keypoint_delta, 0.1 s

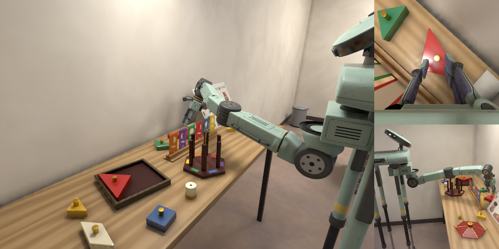R -4 424 1210, -43 90 -4, -8 1 100, 36. Base. Camera 517, 0 34 94, 100 0 0

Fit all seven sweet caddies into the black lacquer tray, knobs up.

R494512499499500509501500493 B500500500
